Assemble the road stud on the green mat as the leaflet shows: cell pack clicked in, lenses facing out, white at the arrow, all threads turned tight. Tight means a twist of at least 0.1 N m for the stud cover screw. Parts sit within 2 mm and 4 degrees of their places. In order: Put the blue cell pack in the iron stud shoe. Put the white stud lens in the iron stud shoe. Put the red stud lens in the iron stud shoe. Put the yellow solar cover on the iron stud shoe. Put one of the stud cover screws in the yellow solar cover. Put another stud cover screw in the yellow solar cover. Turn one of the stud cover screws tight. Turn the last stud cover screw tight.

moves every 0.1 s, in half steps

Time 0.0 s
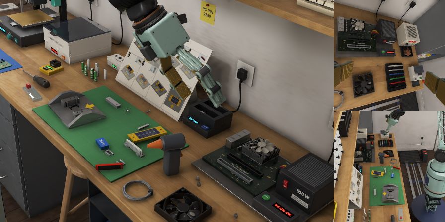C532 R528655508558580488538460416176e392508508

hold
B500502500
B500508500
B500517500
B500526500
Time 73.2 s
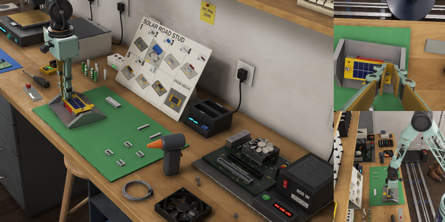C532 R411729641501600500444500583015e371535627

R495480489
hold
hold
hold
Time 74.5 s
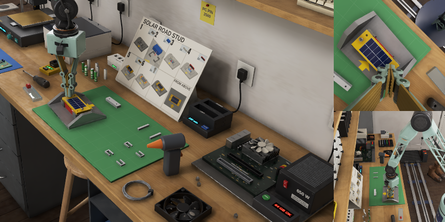C532 R415729643499600500402499519000e372535627

R501504502499426498500
R500504500499456498500
R500506500
R502508499
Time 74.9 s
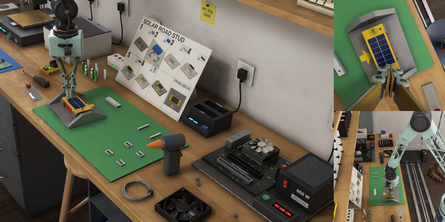C532 R415730643500600500400500492000e373536627

R500510500
R500518500
R500526500
R500534500
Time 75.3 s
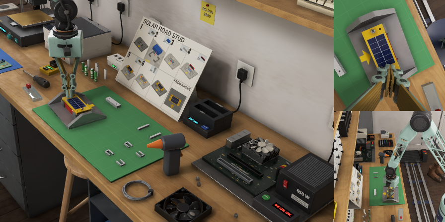C532 R415730643501600500400501493000e373536628

R500542500501504502500
R500546500501514502500
R500548500500532500500
R500548500497556499500
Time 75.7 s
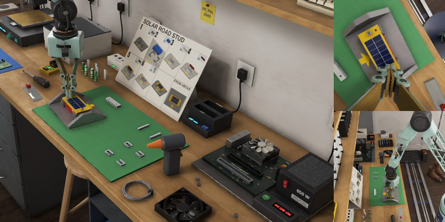C532 R415730643501600500400501507000e374536627

R500548500498574501500
R501548502504584502500
R501548502502588503500
R500548500496586500500
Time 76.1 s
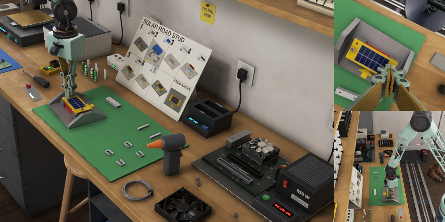C532 R415730643500600500421500561000e374536627

R500548500498580501500
R498536501503556501500
R500522500
R500506500
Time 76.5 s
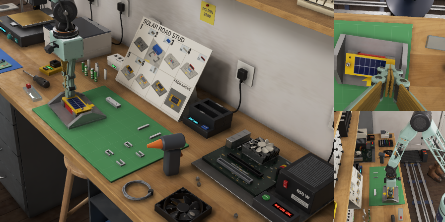C532 R415730643500600501443499582000e374536626

R497490499497502499510
R486484492499502498509
R472484482
R476494484
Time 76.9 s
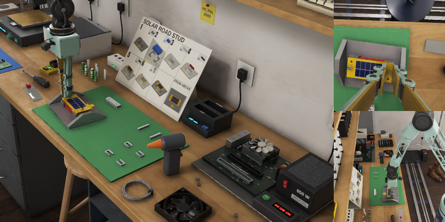C532 R411727641500600500444500583015e370534626

hold
hold
hold
hold
hold
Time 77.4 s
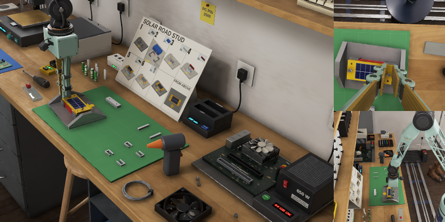C532 R411727640500600500444500583015e370533625

hold
R508504505500466500485
R515510509500432500500
R517510513500416500500
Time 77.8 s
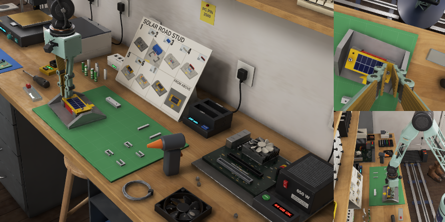C532 R413728641500600500422500562007e371534626

R516504511500414500500
R513500509502414499500
R508502505503416501500
R501504502500424500500
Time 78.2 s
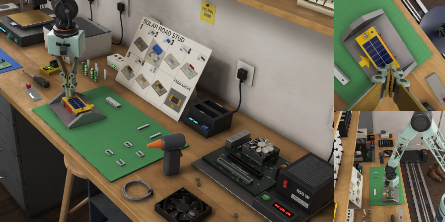C532 R415729643499600500400499506000e372535627

R500506500500454500500
R500508500500482500500
R502508499
R500508500
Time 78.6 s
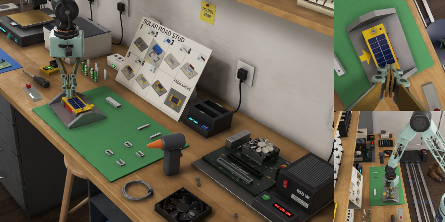C532 R415730643499600500400499492000e373536627

R500516500
R500526500
R500534500
R500540500500504500500
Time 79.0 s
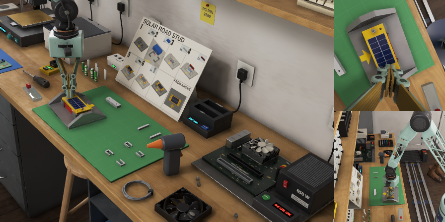C532 R415730643500600500400500492000e374536627

R500544500500514500500
R500548500500530500500
R500548500500556500500
R500548500499576503500
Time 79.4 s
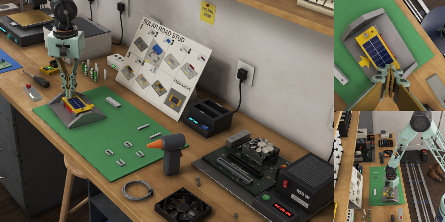C532 R415730643501600501402501519000e374536627

R500548500499586503500
R500548500501586502500
R497548499499588498500
R499548498500584500500
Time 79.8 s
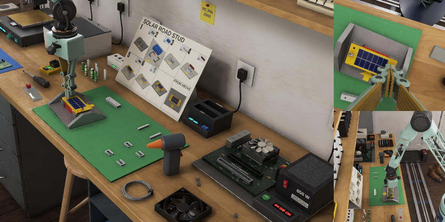C532 R415730643502600501430501572000e373536627

R498536501499556503500
R498522501
R498506501
R497490499498502501510
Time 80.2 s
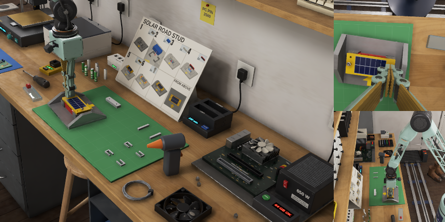C532 R415730643501600500443501582000e373536627

R485484491501502502509
R472484482
R475494483
hold
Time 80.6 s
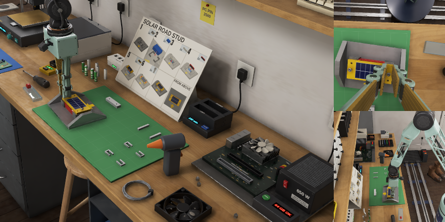C532 R411727640501600501444500583015e369533625

R499500498499500503500
hold
hold
hold
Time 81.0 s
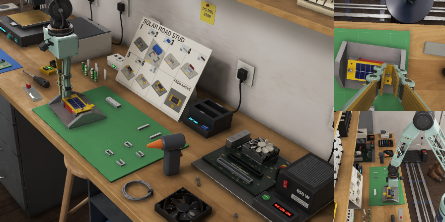C532 R411727640500600501444500583015e370533625

R502512503
R503522505
R503522505498500501500
R502510499
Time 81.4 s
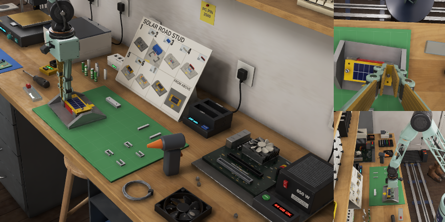C532 R411730641499600500444500583015e373535626

R504504495
R509504492
R519504500
R529504512
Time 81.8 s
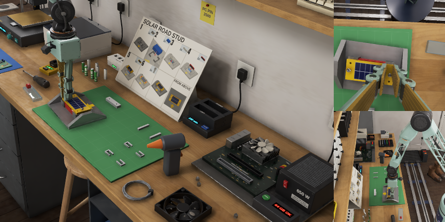C532 R413730641499600500443499582017e373536626

R539504520
R538504523499500498500
R522504524
R500504523
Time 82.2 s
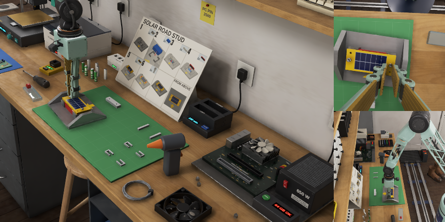C532 R418730645499600499444500583016e375537628

R482504509
R471504492
R462504481
R460504478
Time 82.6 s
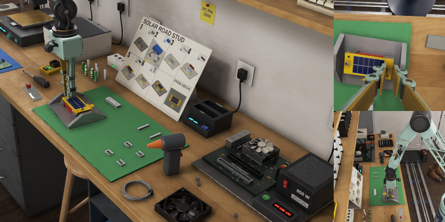C532 R415730644501600500443501582017e373536629

R477504474
R497504476
R518504491
R529504508
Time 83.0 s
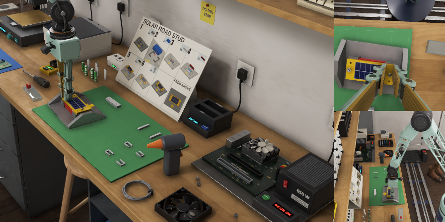C532 R413730641500600500443500582017e373535626

R539504520
R537504522
R522504524
R502504525
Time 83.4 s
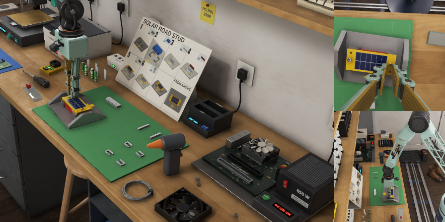C532 R418730645498600499444500583015e375538628

R479504508
R470504490
R462504481
R461502480
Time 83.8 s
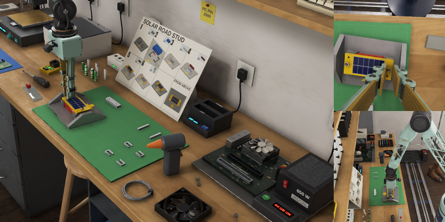C532 R414730643501600500443501582017e373536628

R473492479
R487480482
R497482488
R500492496
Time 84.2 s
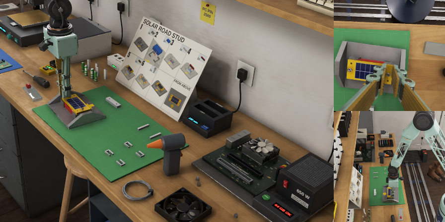C532 R411727640501600500444500583015e370533626

hold
hold
hold
R508504505500466500485
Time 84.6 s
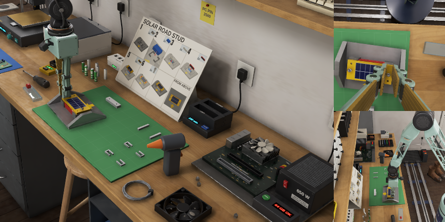C532 R411728640500600500444500583015e370533626

R515506509500430500500
R519506512500414500500
R516502511500414500500
R511502510500414500500
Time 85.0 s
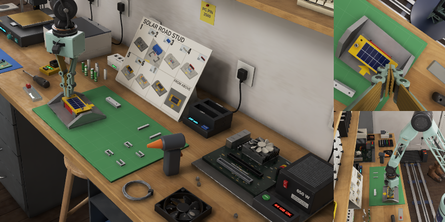C532 R414728643500600500406500534000e372535627

R506502506500412500500
R503504501502426499500
R501506497502458499500
R499508498
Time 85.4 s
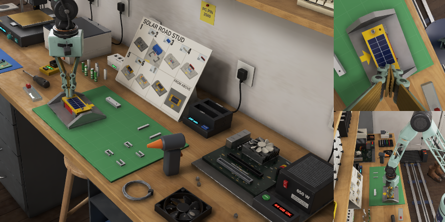C532 R415729643500600500400500492000e373536627

R501508502
R500508500
R500516500
R500526500
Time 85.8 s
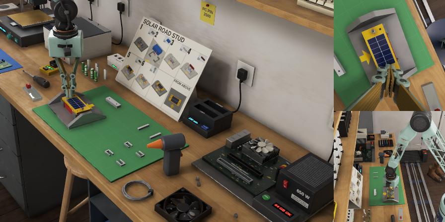C532 R415730643500600500400500492000e373536627

R500534500
R500540500498506501500
R500544500498516501500
R500546500500534500500
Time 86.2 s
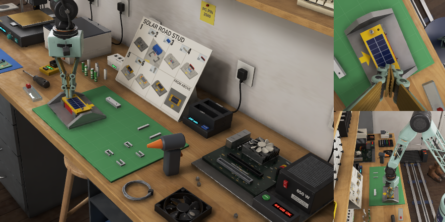C532 R415730643500600499400500499000e373536628

R500546500503560501500
R500546500501582502500
R500548500497590502500
R500548500497590502500
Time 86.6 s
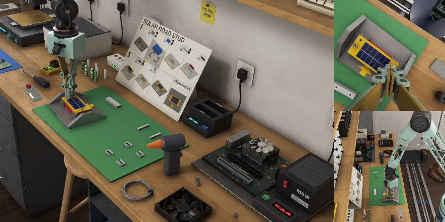C532 R415730643500600498414501552000e374536628

R498548501503590501500
R500542500503576501500
R500530500498546501500
R500514500
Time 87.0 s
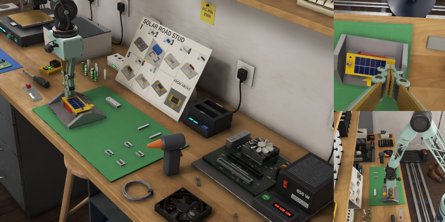C532 R415730643501600500443500582000e373536627

R498498501
R493486497502500499510
R480482487499500498515
R472486482
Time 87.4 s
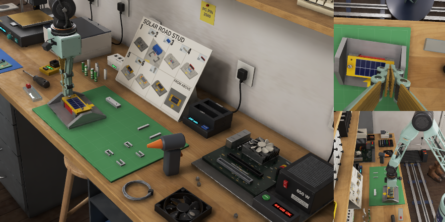C532 R412727641500600500443500582006e371534626

R483496487
R495500496
R500500500
hold
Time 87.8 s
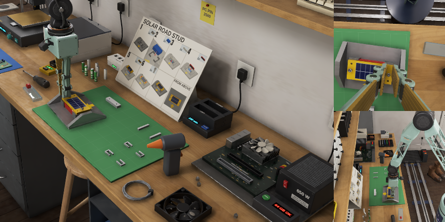C532 R411727640500600500444500583015e370533625

hold
hold
R508506505500466500485
R515510509500432500500
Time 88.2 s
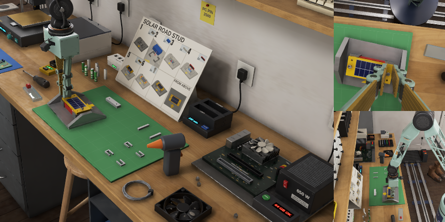C532 R412728641500600500432500573010e370533626

R520510513500414500500
R517504513500412500500
R510502508502414499500
R505504504502416499500
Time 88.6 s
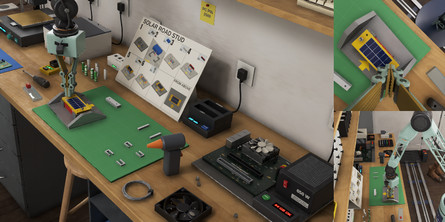C532 R415729643500600500402500519000e372535627

R502504499502428499500
R500506500500456500500
R500506500
R501508502
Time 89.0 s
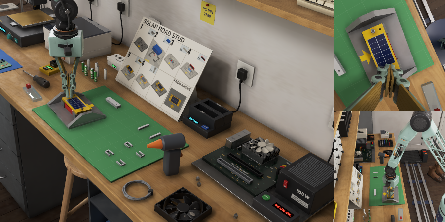C532 R415730643500600500400500492000e373536627

R500510500
R500518500
R500526500
R500534500
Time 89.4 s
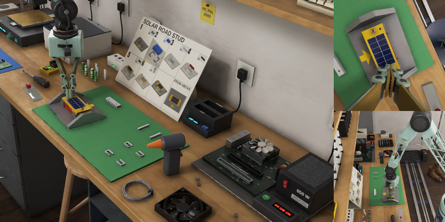C532 R415730643500600500400500492000e373536628

R500542500500504500500
R500546500500514500500
R500548500501532502500
R500548500499560503500
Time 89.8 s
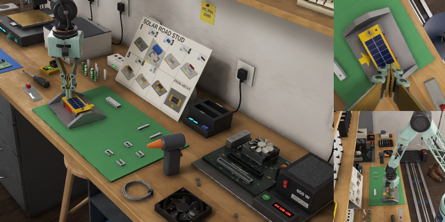C532 R415730643500600501400500507000e374536627

R500548500499580503500
R500548500499588498500
R500548500502588499500
R500548500501588502500
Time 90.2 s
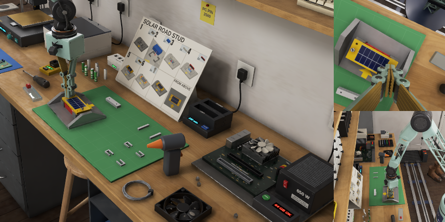C532 R415730643501600501422500562000e373536627

R500546500499580506500
R500534500498550501500
R497518499501520497500
R498502501
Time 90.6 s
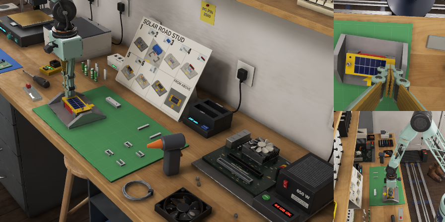C532 R415730643501600501443500582000e373536627

R496488498498502504510
R484484489498500501509
R471486480
R477496486
